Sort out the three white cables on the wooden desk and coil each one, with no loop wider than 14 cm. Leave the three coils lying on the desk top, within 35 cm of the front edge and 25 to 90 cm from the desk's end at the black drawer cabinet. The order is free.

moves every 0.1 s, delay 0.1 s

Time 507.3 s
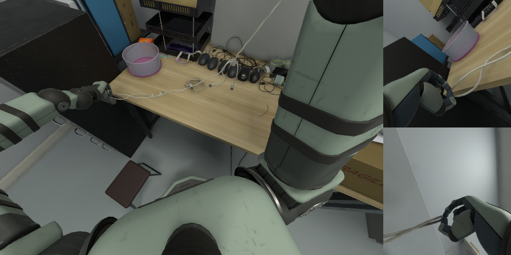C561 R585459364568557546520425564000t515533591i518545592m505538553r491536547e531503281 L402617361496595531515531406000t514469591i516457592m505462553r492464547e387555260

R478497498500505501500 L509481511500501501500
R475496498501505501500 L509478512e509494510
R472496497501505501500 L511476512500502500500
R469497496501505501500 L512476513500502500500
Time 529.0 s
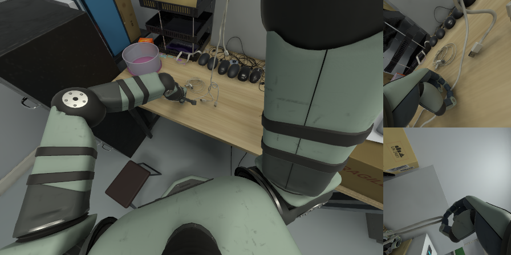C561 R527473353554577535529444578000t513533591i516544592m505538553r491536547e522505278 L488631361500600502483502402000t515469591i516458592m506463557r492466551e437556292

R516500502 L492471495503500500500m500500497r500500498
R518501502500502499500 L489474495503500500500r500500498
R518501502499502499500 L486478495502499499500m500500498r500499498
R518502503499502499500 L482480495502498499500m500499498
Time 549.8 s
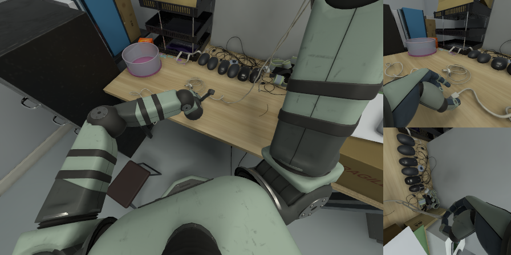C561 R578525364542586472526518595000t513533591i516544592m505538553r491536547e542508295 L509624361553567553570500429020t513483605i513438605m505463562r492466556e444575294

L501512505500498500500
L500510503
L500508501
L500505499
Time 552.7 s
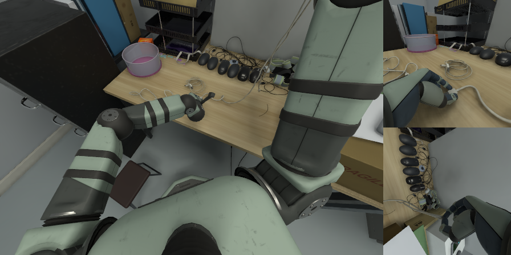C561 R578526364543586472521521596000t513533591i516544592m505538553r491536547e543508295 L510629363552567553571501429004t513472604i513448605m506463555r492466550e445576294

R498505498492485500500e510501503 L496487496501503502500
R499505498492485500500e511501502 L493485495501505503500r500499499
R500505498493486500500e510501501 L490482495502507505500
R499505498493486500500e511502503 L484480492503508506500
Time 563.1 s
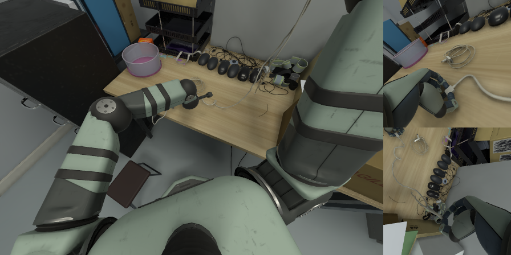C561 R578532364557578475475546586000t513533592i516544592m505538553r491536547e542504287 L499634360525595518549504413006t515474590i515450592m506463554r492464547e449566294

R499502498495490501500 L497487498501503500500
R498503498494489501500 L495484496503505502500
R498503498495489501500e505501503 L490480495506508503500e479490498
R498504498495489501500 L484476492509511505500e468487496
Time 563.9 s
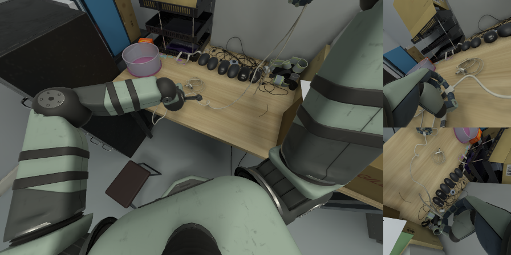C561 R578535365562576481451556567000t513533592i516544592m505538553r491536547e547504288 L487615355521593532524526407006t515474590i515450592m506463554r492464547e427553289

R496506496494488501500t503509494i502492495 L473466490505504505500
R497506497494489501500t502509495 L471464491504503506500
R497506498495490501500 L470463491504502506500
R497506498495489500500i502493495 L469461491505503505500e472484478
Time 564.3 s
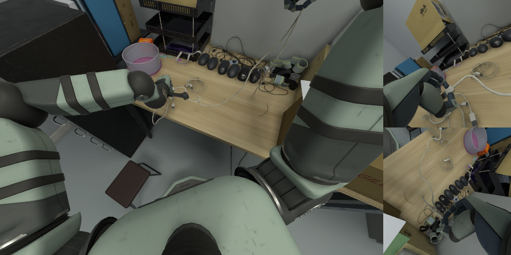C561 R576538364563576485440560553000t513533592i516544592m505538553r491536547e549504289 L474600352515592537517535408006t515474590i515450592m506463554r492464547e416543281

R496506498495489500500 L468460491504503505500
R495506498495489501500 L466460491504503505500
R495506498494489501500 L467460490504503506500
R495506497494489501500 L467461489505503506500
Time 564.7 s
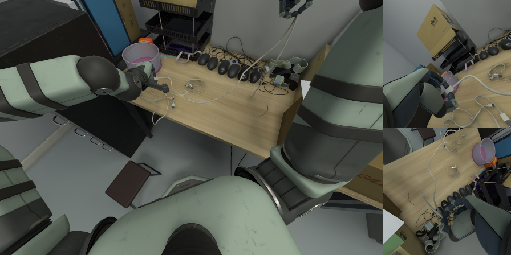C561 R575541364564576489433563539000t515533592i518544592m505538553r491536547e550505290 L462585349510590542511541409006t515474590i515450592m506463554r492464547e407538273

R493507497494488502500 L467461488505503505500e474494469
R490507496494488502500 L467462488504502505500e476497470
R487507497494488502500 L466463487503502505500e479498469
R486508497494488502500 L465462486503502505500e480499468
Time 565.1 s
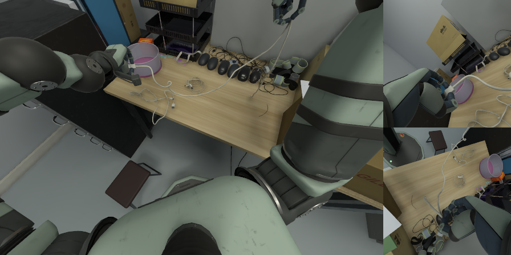C561 R571544364564577494425564518000t515533592i518544592m505538553r491536547e550506292 L446567344504588548503548412006t515474590i515450592m506463554r492464547e394533256

R484509496494488502500 L464461485503502505500
R483509495494488502500 L463460485503502504500
R481509495494487501500 L463461485503502504500
R480510495494488501500 L463461485504502505500
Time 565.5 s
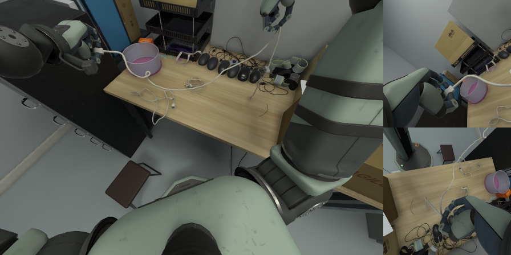C561 R564549363563578499422563498000t515533592i518544592m505538553r491536547e549506293 L430550339500585552497552415006t515474590i515450592m506463554r492464547e387534242

R479511496494488502500 L464463485504502505500
R480513496494488502500 L465464485503502504500
R480513495494488502500 L467466486503502504500
R480513495494488502500 L469468487503502505500
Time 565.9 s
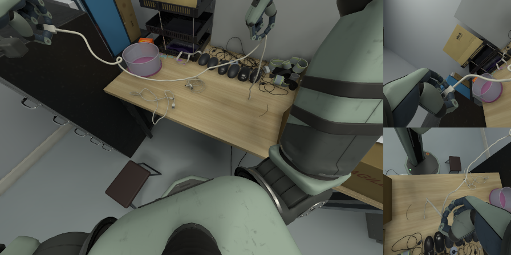C561 R556553362561579503423561481000t515533592i518544592m505538553r491536547e548507294 L417537334497583556491556417006t515474590i515450592m506463554r492464547e384534234

R479515495495488503500 L471471487504502505500t500497499i501505497
R478517495496488505500 L474474488505501505500t500498499i501504498e497504491
R477519494496488507500 L477476486506501505500i500504498e496506491
R476522494496488507500 L479477484506501505500
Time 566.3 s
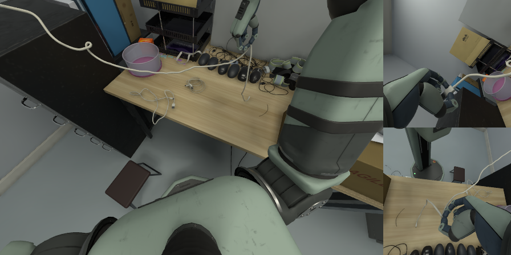C561 R545561360555583508425553461000t515533592i518544592m505538553r491536547e547508295 L404523328492578562484561422006t515474590i516450591m506463554r492464547e383536227

R475525494496488507500 L480478481507501505500
R473527493496488507500 L482479479508501506500
R473528493496488507500 L484481479508501505500
R473529493497488507500 L487483480507501505500
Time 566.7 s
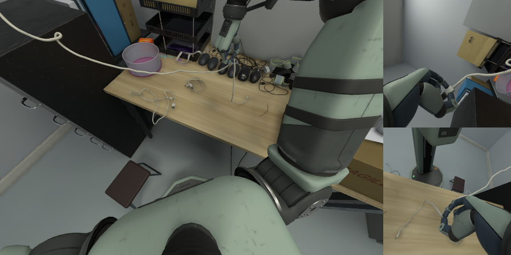C561 R533573358545589512429543445000t515533592i518544592m505538553r491536547e546510299 L395514321487570570478567429006t515474590i515450591m506463554r492464547e381539220

R473530494497489507500 L490486483507501505500
R475530494496488507500 L493489486508501506500
R476529494496487508500 L495493491506501504500
R477529494496485508500 L497495495
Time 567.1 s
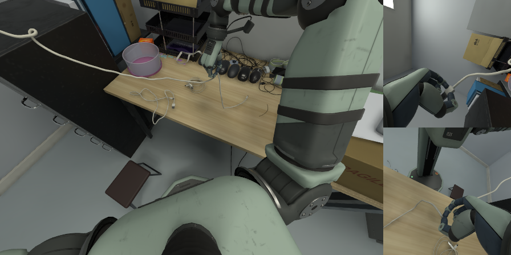C561 R521586356533593514436533430000t515533592i518544592m505538553r491536547e544514304 L391510315484561577472572437006t515474590i515450591m506463554r492464547e379543215

R478530494495484509500 L499496496
R478531494495483509500 L500497497
R479531494496483509500 L500497497500500501500
R480531494496483509500 L499497497
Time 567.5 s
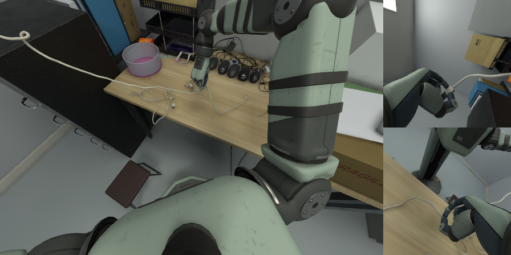C561 R510600354518597514453521414000t515533592i518544592m505538553r491536547e540521311 L390509314483561578472572437006t515474590i515450591m506463554r492464547e379543215

R482528495495484509500 L499497497
R484525496495484508500 L500497497
R486523496496484508500
R488520496496484507500 L501498498
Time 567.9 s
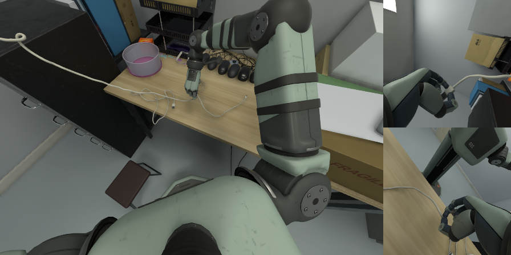C561 R502611352503600509473510404000t515533592i518544592m505538553r491536547e537531318 L389508313483561578471572437006t515474590i515450591m506463554r492464547e379542214

R489518497496485506500 L500498498
R489517498496486505500 L500498498
R490516497496486505500 L501498498
R492515497495485505500e492523508
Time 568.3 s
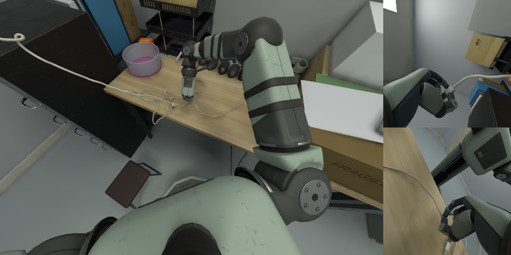C561 R497619351494600503494502400000t515533592i518544592m505538553r491536547e534541322 L389507313483561577471572437006t515474590i515450591m506463554r492464547e380542214

R493513498496485505500 L502498498
R494511498496485505500
R497508498497488504500 L501499499
hold
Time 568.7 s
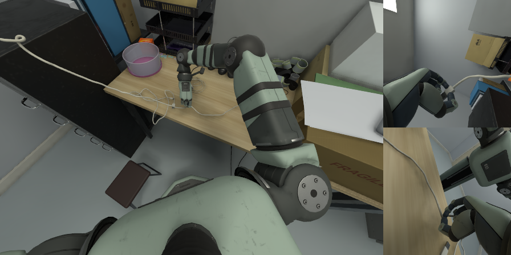C561 R494624350488599494516496401000t515533592i518544592m505538553r491536547e531549325 L389507313483561578471572437006t515474590i515450591m506463554r492464547e380542214

R501500500500499501500
R501499499
hold
hold
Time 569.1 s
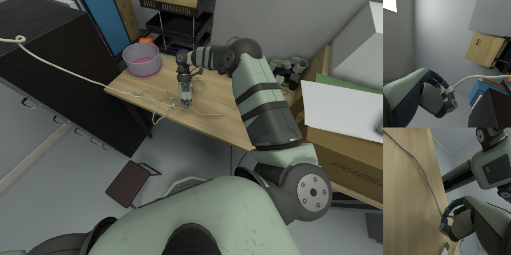C561 R494624350487599494517496401000t515533592i518544592m505538553r491536547e531549325 L389507313483561578471572437006t515474590i515450591m506463554r492464547e379542214

hold
L503499499
hold
hold
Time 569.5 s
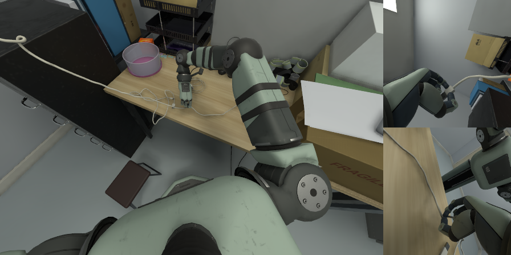C561 R494624350487599494516496401000t515533592i518544592m505538553r491536547e531549325 L389507313483561577471572437006t515474590i515450591m506463554r492464547e380542214

hold
hold
hold
hold
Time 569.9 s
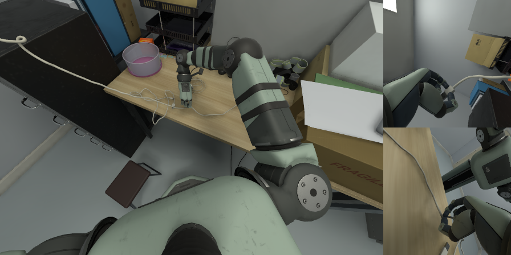C561 R494624350487599494516496401000t515533592i518544592m505538553r491536547e531549325 L389507313483561578471572437006t515474590i515450591m506463554r492464547e380542214

hold
hold
hold
hold
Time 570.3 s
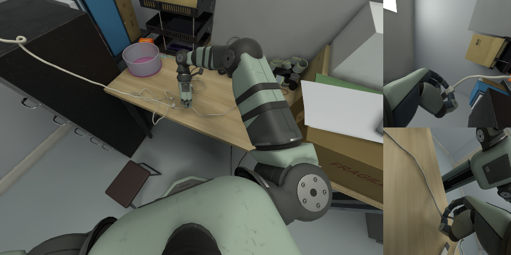C561 R494624350487599494516496401000t515533592i518544592m505538553r491536547e531549325 L389507313483561578471572437006t515474590i515450591m506463554r492464547e380542214

hold
hold
hold
hold
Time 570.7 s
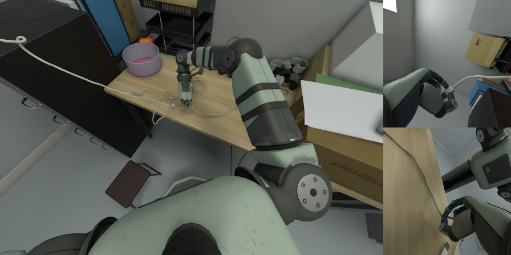C561 R494624350487599494516496401000t515533592i518544592m505538553r491536547e531549325 L389507313483561578471572437006t515474590i515450591m506463554r492464547e380542214

hold
hold
hold
hold
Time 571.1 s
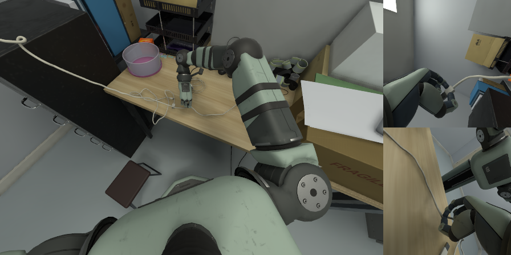C561 R494624350487599494516496401000t515533592i518544592m505538553r491536547e531549325 L389507313483561578471572437006t515474590i515450591m506463554r492464547e380542214

hold
hold
hold
hold
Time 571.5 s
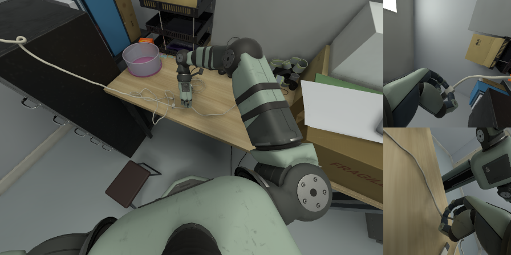C561 R494624350487599494516496401000t515533592i518544592m505538553r491536547e531549325 L389507313483561578471572437006t515474590i515450591m506463554r492464547e380542214

hold
hold
Rt500507496i499494497
Rt500506497i498495497
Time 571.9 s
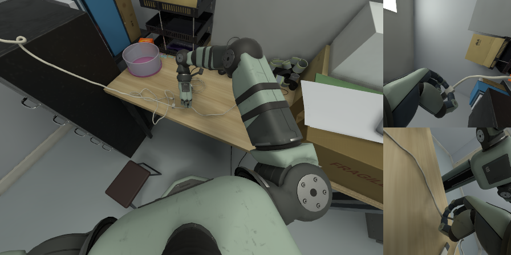C561 R494624350487599494516496401000t515533592i518544592m505538553r491536547e531549325 L389507313483561578471572437006t515474590i515450591m506463554r492464547e380542214

Rt500505497i499496498m500500501r500500501
Rt501504498m500500503r500499502
Rr500499503
Rm500499503
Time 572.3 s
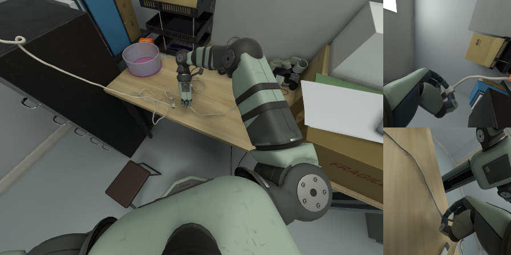C561 R494624350487599494516496401000t514533592i516544592m505537554r491536548e531549325 L389507313483561578471572437006t515474590i515450591m506463554r492464547e380542214

hold
hold
Rm500500501r500500501
Ri500497498
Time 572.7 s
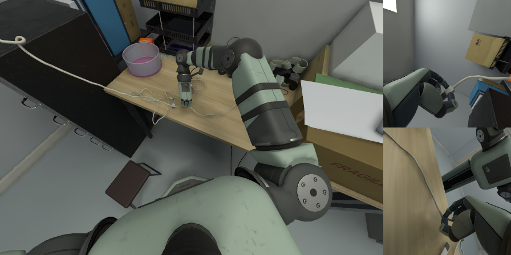C561 R494624350487599494516496401000t514533592i516544592m505537557r491535550e531549325 L389507313483561578471572437006t515474590i515450591m506463554r492464547e380542214

hold
Rm500500501 L500497497501500500500
R502500499r500499501 L496492491504501502500
Rt501503498 L492488484506503503500
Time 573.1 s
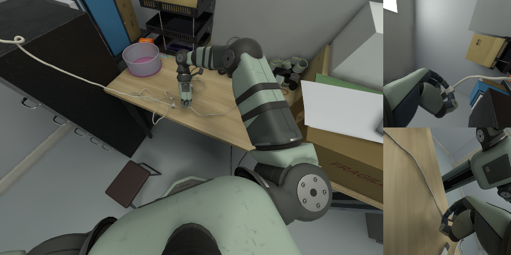C561 R494624350487599494516496401000t514533592i516544592m505537558r491535551e531549325 L388506311483559579471573439006t515474590i515450591m506463554r492464547e379543213

R502499499m500500501 L491487481507503504500
R503499499 L491487482508503504500
R504500499 L491487484508503504500
R504501499 L491489485507503504500
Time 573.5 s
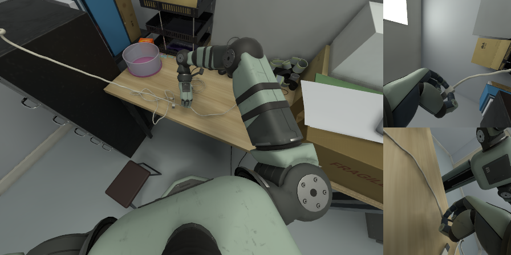C561 R494624350487599494516496401000t514533592i516544592m505536558r491534552e531549325 L384501305484549586464578449006t515474590i515450591m506463554r492464547e378548209

R505501499 L491489485507503504500
R506501499 L492490486507503503500
R509501497500501501500 L492490486506502502500
R513501496 L492490487504501502500
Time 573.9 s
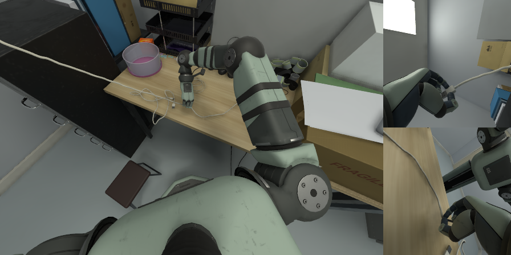C561 R497625350486599494516496401000t514533592i516544592m505536558r491534552e532548325 L380497299485540590458580458006t515474590i515450591m506463554r492464547e378551207

R519501495499501501500 L493490487503501503500t499496498i501504498
R523502494499501501500r500500501 L493491487503501503500t500494498i501506498m500500499
R526501494500501502500 L494492489503501502500t500494498i501505498
R527501495 L493493489503501502500t500501502i500499502m500501509r500502508
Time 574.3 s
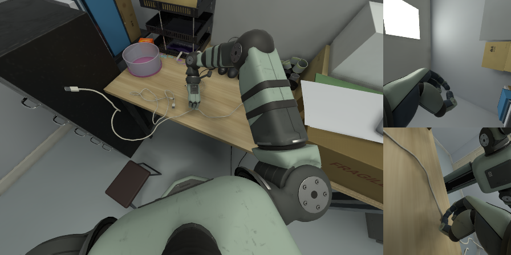C561 R505626347485599494514496401000t515534591i516543591m505536558r491534552e536543324 L376493294485535592455581462000t515469588i516456589m506463553r492464547e378551205

R528501497500501501500 L494493489503501502500t500499503i500500503
R527501499 L494494490503501502500t500498502i500501502
R519501500 L496496493502501502500t500496501
R508500500 Lt500495500
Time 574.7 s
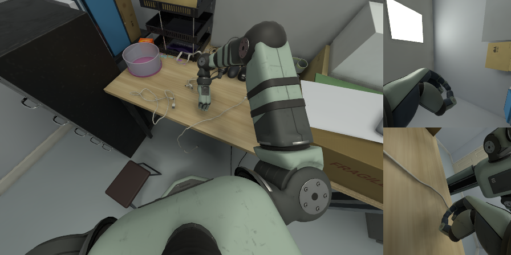C561 R515626347484598494514496401000t514534591i516543591m505537558r491534552e539541323 L373490290486531594452581466000t515468590i516456591m506464562r492466555e378552205

Lt500496500
Lt500497498i500503498
L502499499t500498498i500503498m500500498r500500498
Lm500500497
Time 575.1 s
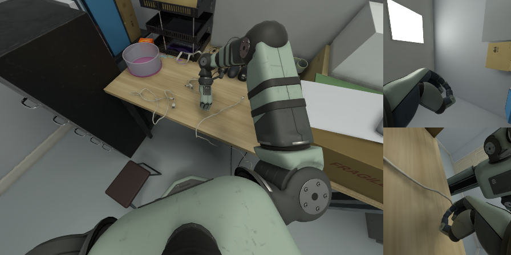C561 R516626347484599494514496401000t514534591i516543591m505537558r491534552e539541323 L372490290486531594452581466000t515466590i516457591m506464562r492466555e378552205

Lr500500497
Li500503499m500500497
Lr500499498
Ri500499500
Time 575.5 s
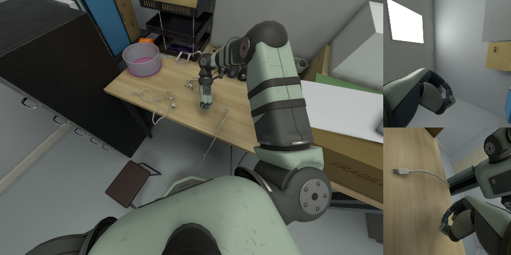C561 R516626347484599494514496401000t514534591i516543591m505537558r491534552e539541323 L373490290486531594452581466000t515466590i516457591m506464558r492466552e378552205

Lm500500499r500499499
hold
Ri500499499
hold
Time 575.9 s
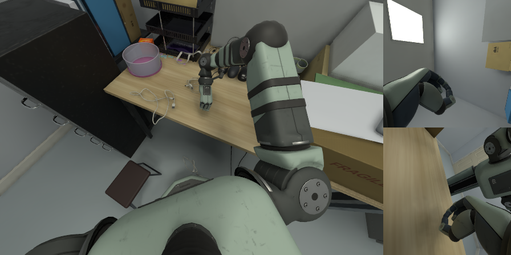C561 R515626347484599494514496401000t514534591i516543592m505537558r491534552e539541323 L373490290486531594452581466000t515466590i516457591m506464558r492465551e378552205

Lt500499499i500502499
hold
hold
hold
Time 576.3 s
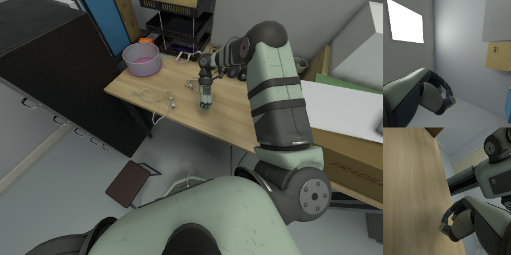C561 R515626347484599494514496401000t514534591i516544591m505537558r491534552e539541323 L373490290486531594452581466000t514467590i516458591m506464558r492465551e378552205

hold
hold
hold
hold
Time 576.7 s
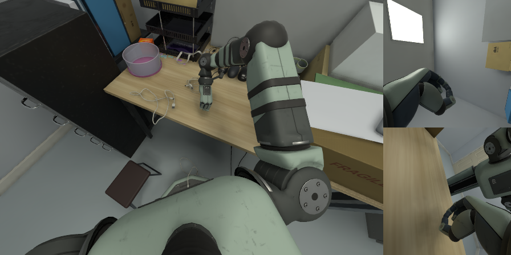C561 R515626347484599494514496401000t514534591i516544591m505537558r491534552e539541323 L373490290486531594452581466000t514467590i516458591m506464558r492465551e378552205

hold
hold
hold
hold
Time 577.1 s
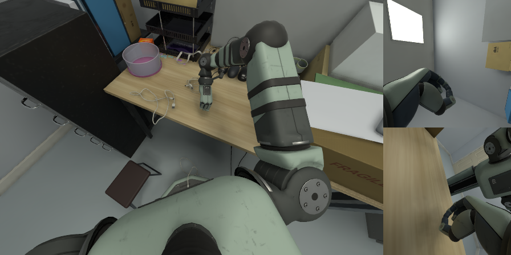C561 R515626347484599494514496401000t514534591i516544591m505537558r491534552e539541323 L373490290486531594452581466000t514467590i516458591m506464558r492465551e378552205

L505519509497504500500i500501499
L508539518494507500500t500504501i500494501m500500501r500500501
Ri500498499 L507547523493508500500t499514502i498483502m500500502r500501503
L508547523493508500500t498519502i497478501m500501503r500501504
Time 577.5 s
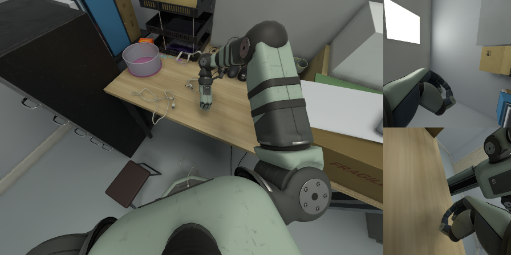C561 R515626347484599494514496401000t514534591i516544591m505537558r491534552e539541323 L375504297493537592449578465000t514471591i516452592m506464558r492465552e377557204

R502500499 L509547523493509500500t497518500i497480499m499500504
L510547522493509500500t498512499
L509548523493509500500
L509547523493508500500t501503499
